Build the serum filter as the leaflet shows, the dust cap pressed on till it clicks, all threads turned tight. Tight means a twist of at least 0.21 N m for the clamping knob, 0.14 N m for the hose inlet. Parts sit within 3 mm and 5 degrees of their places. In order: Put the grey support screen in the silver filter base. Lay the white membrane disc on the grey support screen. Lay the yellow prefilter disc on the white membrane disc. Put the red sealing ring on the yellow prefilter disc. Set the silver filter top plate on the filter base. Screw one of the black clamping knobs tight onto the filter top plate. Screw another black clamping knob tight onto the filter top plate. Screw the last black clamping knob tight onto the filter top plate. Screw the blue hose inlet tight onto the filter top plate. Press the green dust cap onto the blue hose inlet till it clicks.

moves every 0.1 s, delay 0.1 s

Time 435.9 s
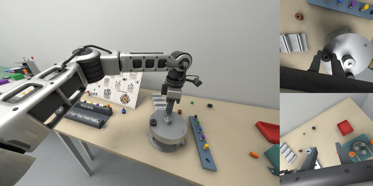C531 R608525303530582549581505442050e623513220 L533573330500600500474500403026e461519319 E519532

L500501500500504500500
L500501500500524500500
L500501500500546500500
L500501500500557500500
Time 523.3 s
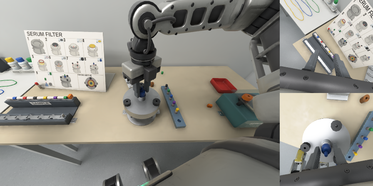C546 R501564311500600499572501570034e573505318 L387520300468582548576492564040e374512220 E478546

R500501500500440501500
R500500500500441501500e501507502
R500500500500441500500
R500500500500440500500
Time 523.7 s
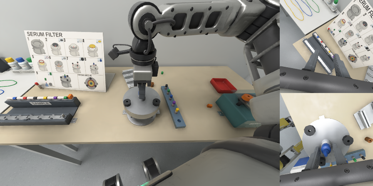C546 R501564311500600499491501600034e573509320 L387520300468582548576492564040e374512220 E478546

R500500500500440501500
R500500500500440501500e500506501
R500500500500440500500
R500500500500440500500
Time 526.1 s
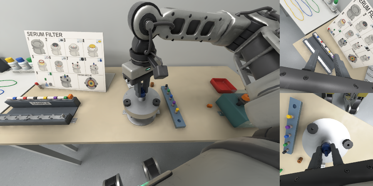C546 R501564311500600500416499446024e572517322 L387520300468582548576492564040e375512220 E478546

R500500500499560499500
R500500500499560499500
R500500500500560499500
R500500500500560499500e500491498
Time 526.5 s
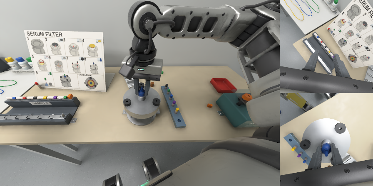C546 R501564311500600499405500531024e573514321 L387519300468582548576492564040e375512220 E478546

R500500500500560499500
R500500500500560499500
R500500500499560499500e500490497
R500500500499560500500
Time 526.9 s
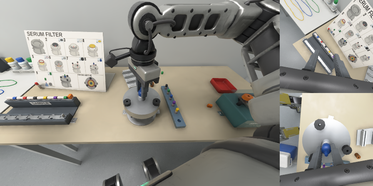C546 R501564311500600500464500593024e573511320 L387519300468582548576492564040e375512220 E478546

R500500500499560500500
R500500500499560500500
R500500500499560500500e499489496
R500500500499560500500
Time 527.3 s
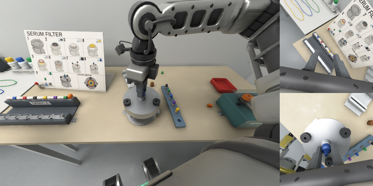C546 R501564311500600500550500587024e573507319 L387519300468582548576492564040e375512220 E478546

R500500500499560500500
R500500500499560500500
R500500500499560500500e499490496
R500500500499560500500
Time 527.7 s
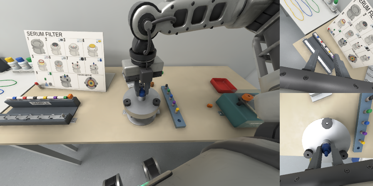C546 R501564311500600500599500516024e573503317 L387519300468582548576492564040e375512220 E478546

R500500500499560500500
R500500500499560500500e498488494
R500500500500558500500
R500500500500540499500
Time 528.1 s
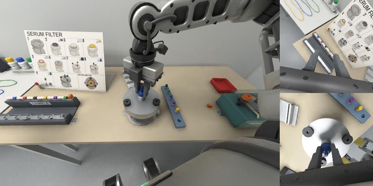C546 R501564311500600500575500434024e572498315 L387519300468582548576492564040e375512220 E478546

R500500500499517500500
hold
hold
R500500500500500499510
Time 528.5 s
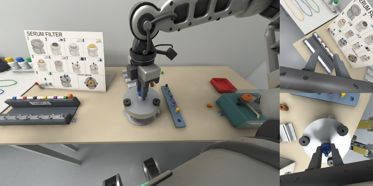C546 R501564311499600500547500411024e572496314 L387519300468582548576492564040e375512220 E478546

hold
hold
hold
R500500500499490500500
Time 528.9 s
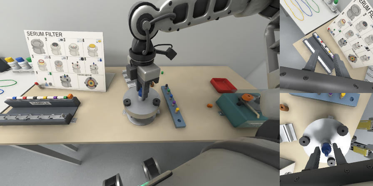C546 R501564311500600500546500411034e572496314 L387519300468582548576492564040e375512220 E478546

R500500500500468501500
R500500500500450501500
R500500500500442500500e501510505
R500500500500441500500
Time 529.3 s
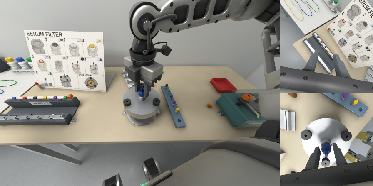C546 R501564310500600499578500438034e573499316 L387519300468582548576492564040e375512220 E478546

R500500500500441500500
R500500501500441501500e501508503
R500500501500441501500
R500500500500441501500
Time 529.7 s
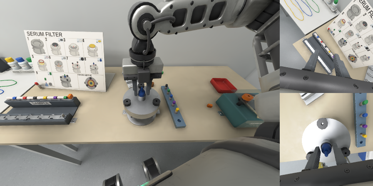C546 R501564311500600499598500520034e573503317 L387519300468582548576492564040e375512220 E478546

R500500500501441500500
R500500500501441500500
R500500499500441500500e500507503
R500500500500450500500
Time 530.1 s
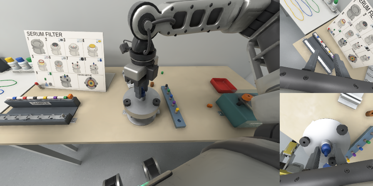C546 R501564311500600500548500588034e573507319 L387519300468582548576492564040e375512220 E478546

R500500500500473500500
R500500500500492500466
hold
R500500500500500500500
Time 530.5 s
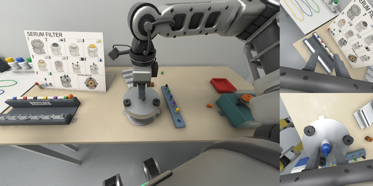C546 R501564311500600500504500600025e573509320 L387520300468582548576492564040e375512220 E478546

hold
R500500500500508500500
R500500500500528500500
R500500500500546500500e501492497
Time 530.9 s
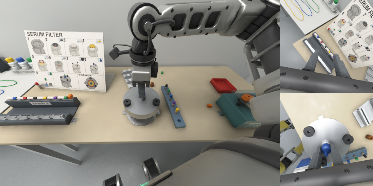C546 R501564311500600500513500599024e573509320 L387520300468582548576492564040e374512220 E478546

R500500500500553500500
R500500500500553500500
R500500500500553500500
R500500500499553500500e500490496
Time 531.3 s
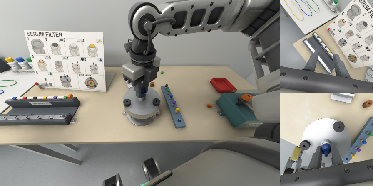C546 R501564311500600500578500562024e573506319 L387520300468582548576492564040e375512220 E478546

R500500500499554500500
R500500500500554500500
R500500500500554500500
R500500500499554500500e499489495
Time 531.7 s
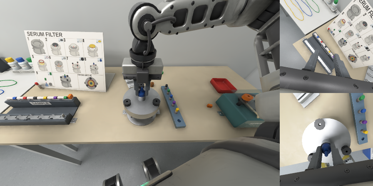C546 R501564311500600500599500489025e573502317 L387520300468582548576492564040e375512220 E478546

R500500500499555500500
R500500501500547499500
R500500500500527499500
hold
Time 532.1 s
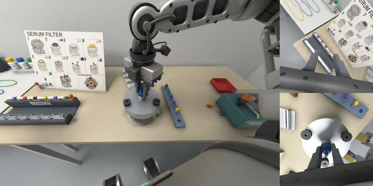C546 R501564311500600499570499428025e572498315 L387520300468582548576492564040e375512220 E478546

hold
R500500500500500500513
R501499500
R501493500
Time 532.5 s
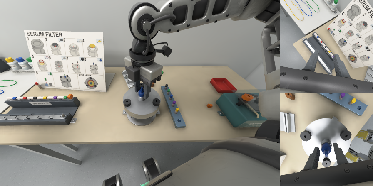C546 R501564311500600499568500427038e572497315 L387520300468582548576492564040e375512220 E478546

R501485501
R502477504
R506474509
R515486522
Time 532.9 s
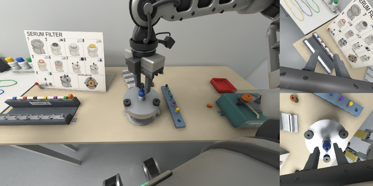C546 R502557312500600499568500426038e574496314 L387520300468582548576492564040e375512220 E478546

R523502536500501500500
R528514544
R530518547500501500500
R530520548501501500500e517516498
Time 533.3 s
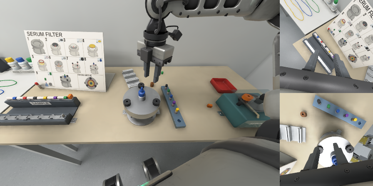C546 R512558327500600499567499426038e582500313 L387520300468582548576492564040e374512220 E478546

R530520548e512513498
R527520549501501500500
R525522550
R522523551501501499500
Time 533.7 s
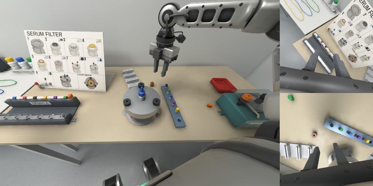C546 R524566348499600499566500425038e587507312 L387519300468582548576492564040e375512220 E478546

R519524552501501499500
R516524552501501500500
R516524552501501500500
R516524552501501500500
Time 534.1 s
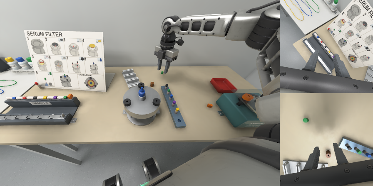C546 R533577370500600499565499424038e583513317 L387519300468582548576492564040e375512220 E478546

R515523549501501500500
R511518538
R506511526
R501505513
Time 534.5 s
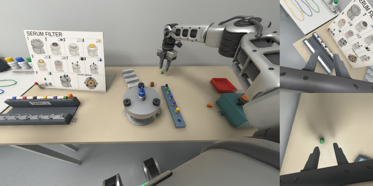C546 R540585388500600499564499423038e571521323 L387519300468582548576492564040e375512220 E478546

hold
hold
hold
R499506502500501500494
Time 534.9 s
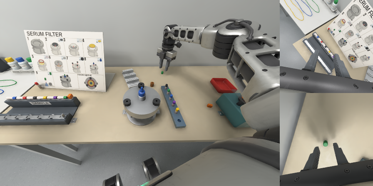C546 R540586390500600500564500423038e567522324 L387519300468582548576492564040e375512220 E478546

R499513503500501500490
R499517502
R499516500
R499512500
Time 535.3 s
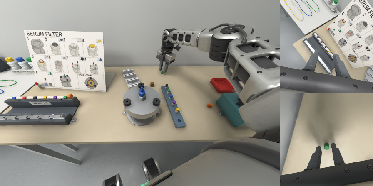C546 R540592391500600500563500423028e566525325 L387519300468582548576492564040e375512220 E478546

R499507500
R500503500
hold
R501500500500500501472
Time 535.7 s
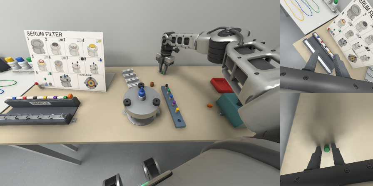C546 R539594391500600500563500423028e565527325 L387519300468582548576492564040e375512220 E478546

hold
R500500500
hold
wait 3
R499488499
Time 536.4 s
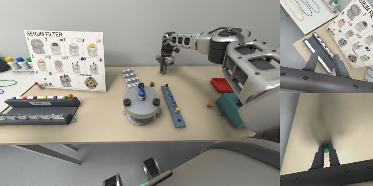C546 R539594391499600500563500423014e566527325 L387519300468582548576492564040e375512220 E478546

R498476496
R493468481
R487466465e529471488
R484465455
